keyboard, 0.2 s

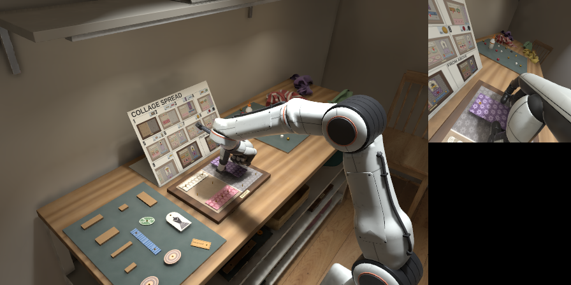R 78 748 984, -15 98 13, 64 0 77, 30, tips 24 32 157, 24 102 158, 9 64 89, -15 61 79, -31 60 72. Base. Camera 790, 1 54 84, 100 -3 0

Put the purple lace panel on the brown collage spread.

> d1 f2 x15
